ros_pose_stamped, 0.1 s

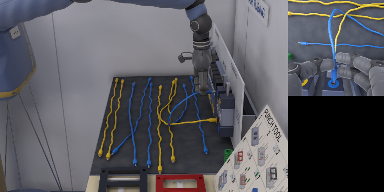R 910 -284 169, 4 0 -100, 0 100 0, 1, tips 0 -13 159, 15 8 160, -15 13 159. Base. Camera 774 -1792 821, -5 91 -40, 100 4 -3
pose: {position: {x: 0.9100, y: -0.2844, z: 0.1689}, orientation: {x: -0.001, y: 1.000, z: -0.001, w: 0.020}}
gripper: {position: 0.0012}
thumb: {thumb_x: 0.0000, thumb_y: -0.0134, thumb_z: 0.1586}
index: {index_x: 0.0152, index_y: 0.0078, index_z: 0.1604}
middle: {middle_x: -0.0152, middle_y: 0.0128, middle_z: 0.1593}
base: {forward: 0.0000, left: 0.0000, turn_left: 0.000}

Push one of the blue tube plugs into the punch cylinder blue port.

pose: {position: {x: 0.9125, y: -0.2850, z: 0.1673}, orientation: {x: -0.001, y: 1.000, z: -0.001, w: 0.020}}
gripper: {position: 0.0000}
thumb: {thumb_x: 0.0000, thumb_y: -0.0093, thumb_z: 0.1565}
index: {index_x: 0.0152, index_y: 0.0041, index_z: 0.1584}
middle: {middle_x: -0.0152, middle_y: 0.0101, middle_z: 0.1581}
base: {forward: 0.0001, left: 0.0000, turn_left: 0.000}
